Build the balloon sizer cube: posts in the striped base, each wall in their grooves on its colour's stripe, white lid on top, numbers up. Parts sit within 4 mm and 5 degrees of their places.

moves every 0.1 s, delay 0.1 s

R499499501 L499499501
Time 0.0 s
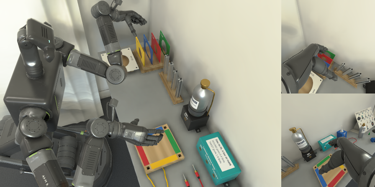C555 R509721367548566558583487446096t515488623i521606624m504606625r487607622l472604602e441728286 L497706500566568468460496408096t515512623i521394624m504394625r487393622l472396602e470727442

R499496501 L498497501
R498491501e499494501 L498492501e497493499
R498484501500500499500e496487501 L497485501500500499500e494486498
R497478501e494480501 L497479501e491480496
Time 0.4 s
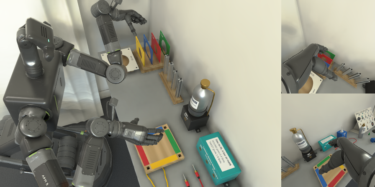C555 R509718367548566558583487446096t515488623i521606624m504606625r487607622l472604602e441725287 L496702500566568468460496408096t515512623i521394624m504394625r487393622l472396602e469724442

R497475501e495477502 L497475501e491477497
R499470501e497474503 L499471501e492473498
R500472501e497475502 L500472501e492474498
R500476501e496476502 L500476501e492477498
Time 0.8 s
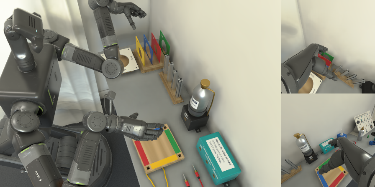C555 R508707367548566558583487446096t515488623i521606624m504606625r487607622l472604602e439715287 L496691500567567468460496408096t515512623i521394624m504394625r487393622l472396602e466713441

R499478501e495477501 L499478501e492478497
R499477501e495478501 L499479501e493479497
R499476501e496478501 L499477501e493478498
R499478501e496478501 L499479501e493479498
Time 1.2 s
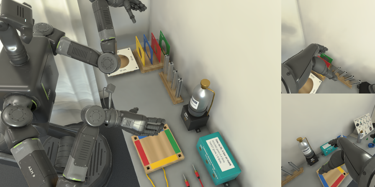C555 R508698367548566558583487446096t515488623i521606624m504606625r487607622l472604602e437706288 L496682500567568468460496408096t515512623i521394624m504394625r487393622l472396602e463704440

R499479501e496478501 L499479501e494479498
R499479501e497478501 L499479501e495479499
R499480501e497479501 L499480501e495480499
R499479501e497480501 L499480502e495480499
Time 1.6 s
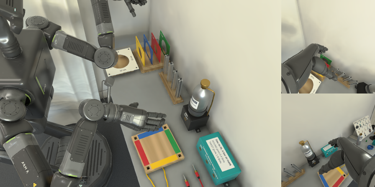C555 R508689367548566558583487446096t515488623i521606624m504606625r487607622l472604602e436697288 L496674500567568468460496408096t515512623i521394624m504394625r487393622l472396602e460696440

R499479501e497479501 L499479502e495479499
R499476501e498477501 L500477501e496478499
R499479501e498478501 L500479501e496480499
R500479501e499479501 L500480501e497480500
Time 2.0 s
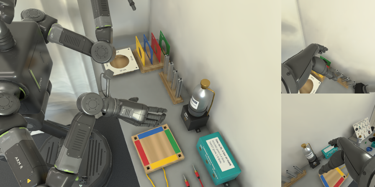C555 R508681367548566558583487445096t515488623i521606624m504606625r487607622l472604602e435688288 L497665500567568468460496408096t515512623i521394624m504394625r487393622l472396602e459687439

R500481501e499480501 L499482501e497482500
R499484501e498482500 L499486501e497485499
R499491501e497488500 L499491501e497490499
hold
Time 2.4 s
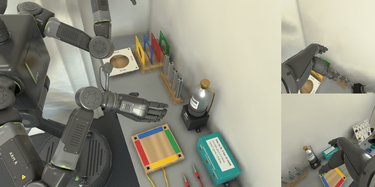C555 R509675367548566558583487446096t515488623i521606624m504606625r487607622l472604602e434681288 L497660500567568468460496408096t515512623i521394624m504394625r487393622l472396602e458681439

hold
R498499501
L498498502500500500500
hold
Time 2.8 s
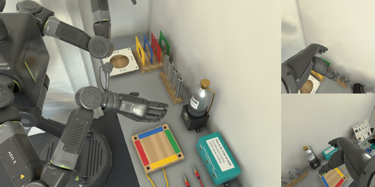C555 R509675367548566558583487446096t515488623i521606624m504606625r487607622l472604602e434681288 L497660500567568468460496408096t515512623i521394624m504394625r487393622l472396602e457681439

hold
Le500508509
Le501516518
Le500521524
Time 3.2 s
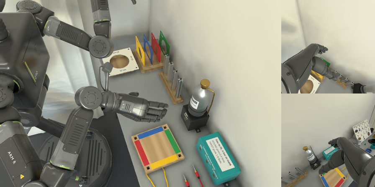C555 R509675366548566558583487446096t515488623i521606624m504606625r487607622l472604602e433681288 L497659500566568469460496408096t515512623i521394624m504394625r487393622l472396602e458684442

Le500516520
hold
hold
hold
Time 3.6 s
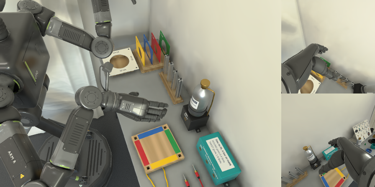C555 R509675367548566558583487446096t515488623i521606624m504606625r487607622l472604602e433681288 L497660500566568469460496408096t515512623i521394624m504394625r487393622l472396602e457688447

L499499500
hold
hold
B501494500
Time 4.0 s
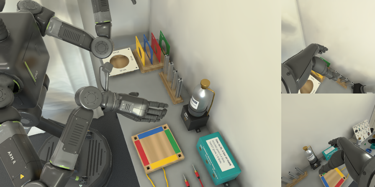C555 R509675367548566558583487446096t515488623i521606624m504606625r487607622l472604602e433681288 L497660500566568468460496408096t515512623i521394624m504394625r487393622l472396602e457688447

B504484501
R499499499500500501500 B507471502
B510459503
B513450503
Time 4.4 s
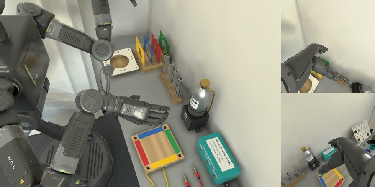C555 R511675358548567557583487446096t515488623i521606624m504606625r487607622l472604602e437681278 L499660492567567468461496408096t515512623i521394624m504394625r487393622l472396602e460688436

B514445504
B514444504
B513446504
B512451503
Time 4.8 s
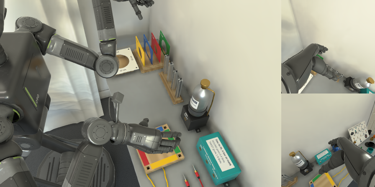C555 R520675335547566558584488447096t515488623i521606624m504606625r487607622l472604602e446681256 L505660468567568470462496408096t515512623i521394624m504394625r487393622l472396602e467688415

B510459503
B508469502
B505482501
hold
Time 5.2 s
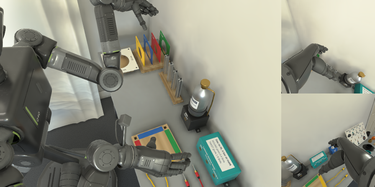C555 R524675322546566559584488447096t515488623i521606624m504606625r487607622l472604602e451681244 L509659455567568470462497407096t515512623i521394624m504394625r487393622l472396602e471688403

hold
hold
hold
L500498495
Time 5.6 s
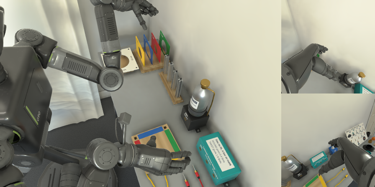C555 R523675324546567558584487448096t515488623i521606624m504606625r487607622l472604602e451681243 L508660457567567470462496407096t515512623i521394624m504394625r487393622l472396602e471688402

hold
hold
hold
hold
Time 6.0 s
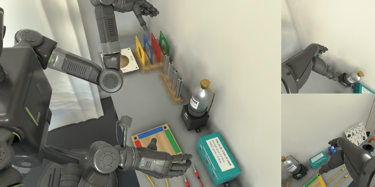C555 R524675323546566559584488447096t515488623i521606624m504606625r487607622l472604602e451681243 L509660455567568470462496407096t515512623i521394624m504394625r487393622l472396602e471688402

hold
hold
R499499500 L499499500
Li501500500m501500500r500516501l500505502
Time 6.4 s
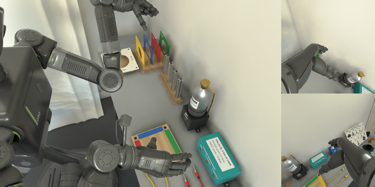C555 R524675323546567559584488447096t515488623i521606624m504606625r487607622l472604602e451681243 L509660456567568470462496407096t515512623i521394624m504394625r487393622l472396602e471688402

Li502500500r500543492l502529507
Lm502500500r502563465l506558492
Li502500500r503549448l507559464
Lr502524457l505535455
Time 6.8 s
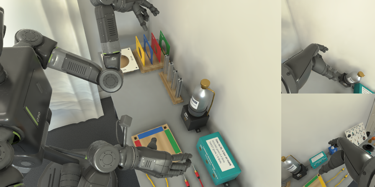C555 R524675323546567559584488447096t515488623i521606624m504606625r487607622l472604602e451681243 L509660456567568470462496407096t515512623i523395624m506394625r489457591l477453596e471688402

Lr501504479l501508465
Ll500500488
L499500501t500499500i500504501m500502500r500499495l500499494
R499495496503502499500 L500509504500498500500t500493501i500510501m500507500r500499496e495515505
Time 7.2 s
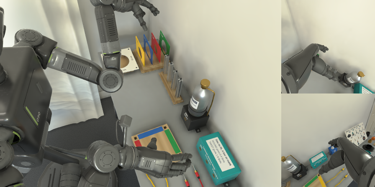C555 R524675323546567559584488447096t515488623i521606624m504606625r487607622l472604602e451681243 L509660456567568470462496407096t515512623i524396625m506394625r490460569l479462562e471688402

R500491488506504499500 L502521508500495500500t500489501i500514501m500512500e489532511
R501488479509506498500 L504534512501491501500t500485501i500512500m500512500e480548517
R501487473510507498500 L505542514501489501500t500487500i500511500m500512500e472555520
R500487467511509497500 L507549516501488501500t500488500i500511500m500512500e463558522
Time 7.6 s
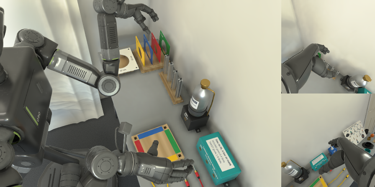C555 R525671315552559562580493440096t515488623i521606624m504606625r487607622l472604602e445679239 L511672460569569478473497404072t515497624i524411626m506408625r490460566l478461559e463706408

R499489464510509497500 L507551516501488501500t500487500i500511500m500512500e458553523
R498491465509509497500 L507552516501488501500t500487500i500511500m500512500e456548524
R497492469507508498500 L508552517501487501500t500490500i500505500m500510500e455541526
R497494480504505499500 L508553517500487501500t500497500i500504500m500505500e457533528
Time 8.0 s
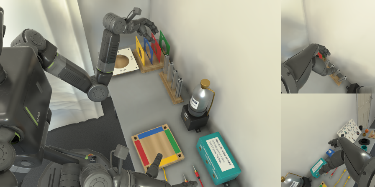C555 R525667300562549562571499430096t515488623i521606624m504606625r487607622l472604602e433675231 L514694467570571492491498400044t515482624i524424626m506423625r490460566l478461559e445726418

L508552517500487501500t500498500m500503500e460525529
L509553517500487501500t500497499i500505499m500502499l501500500e464519531
L509553518501487501500t500501500i500501500m500501500e469513532
L509553517501487501500t500497500i500502500m500502500e475507532
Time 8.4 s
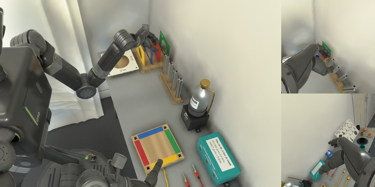C555 R525666298563548561570499429096t515488623i521606624m504606625r487607622l472604602e431674231 L518716474569572506509499400038t515480624i524428625m506426625r490460566l479461559e430734430

L509552516500487501500t500500501i500498500m500500501e482501530
L509551516500487502500i500499500e490498523
L510549516500488502500t500501500e498497511
L511543514500491501500
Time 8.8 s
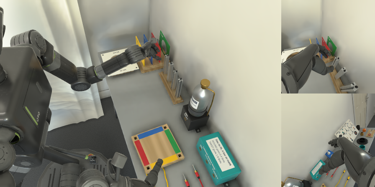C555 R525666299563548561570499429096t515488623i521606624m504606625r487607622l472604602e431674231 L522738481565574518527500404039t515480625i524426625m506426626r490460566l479461559e425734439

L511534511500494500500
L509523507500496500500
L507514505
L503506502
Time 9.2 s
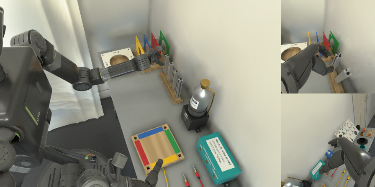C555 R525667298563548561570499429096t515488623i521606624m504606625r487607622l472604602e431674231 L526749485563574523533500406039t515480624i524426625m506426626r490460566l479461559e428733437

L500502501
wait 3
L500499501
hold
R499498501 L499499501
L499499501
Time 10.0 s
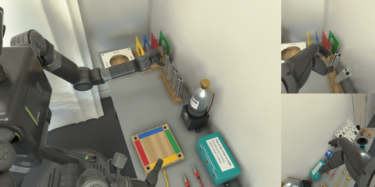C555 R525667298563548561570499429096t515488623i521606624m504606625r487607622l472604602e431674231 L526749485563574522533500406039t515480624i524426625m506426626r490460566l479461559e428733437

L499499501
hold
hold
L506506502499499500500t500495500i500505500m500505500
L512513504m500506500
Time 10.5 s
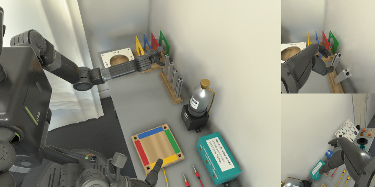C555 R525666299563548561570499429096t515488623i521606624m504606625r487607622l472604602e431674231 L526749485563574523533500406039t515480624i524426625m506426626r490460566l479461559e429732437

L514516505t500495500i500505500m500506500
L512514504t500496500i500505500m500506499
L509510503t500496500i500505500m500506500
L505506502t500496500i500505500m500506500
